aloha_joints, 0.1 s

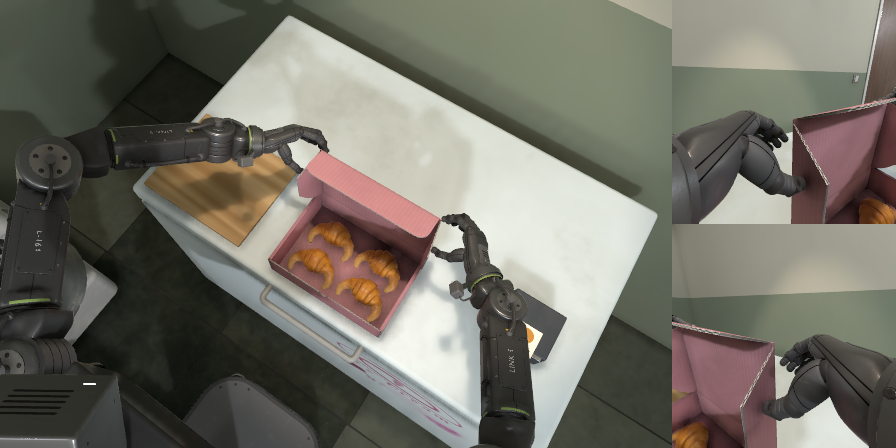R joints 99 45 -124 73 18 24 124, 665 -176 233, 7 75 -66, 94 18 30, 50, tips 12 8 105, 18 70 105, 3 71 105, -10 71 102, -23 71 93. L joints 101 42 -125 81 35 14 110, 660 127 233, 10 -74 -67, -94 14 -31, 50, tips 12 -8 105, 17 -70 105, 3 -70 105, -10 -71 102, -22 -70 93. Torso joints 808. Base. Camera 256 -202 1183, 31 21 -93, 56 -83 0
[1.767, 0.737, -2.188, 1.408, 0.606, 0.236, 1.926, 0.62, 0.012, -0.008, 0.105, 0.017, -0.070, 0.105, 0.003, -0.070, 0.105, -0.010, -0.071, 0.102, -0.022, -0.070, 0.093, 1.729, 0.791, -2.156, 1.280, 0.321, 0.416, 2.157, 0.62, 0.012, 0.008, 0.105, 0.018, 0.070, 0.105, 0.003, 0.071, 0.105, -0.010, 0.071, 0.102, -0.023, 0.071, 0.093, 0.808, 0.000, 0.000, 0.000]

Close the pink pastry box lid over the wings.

[1.699, 0.785, -2.071, 1.505, 0.603, 0.136, 1.837, 0.62, 0.013, -0.008, 0.105, 0.017, -0.069, 0.106, 0.003, -0.070, 0.105, -0.010, -0.071, 0.102, -0.023, -0.073, 0.092, 1.697, 0.846, -2.087, 1.403, 0.324, 0.318, 2.074, 0.62, 0.013, 0.008, 0.105, 0.018, 0.070, 0.105, 0.003, 0.071, 0.105, -0.010, 0.072, 0.102, -0.023, 0.073, 0.091, 0.808, 0.000, 0.000, 0.000]
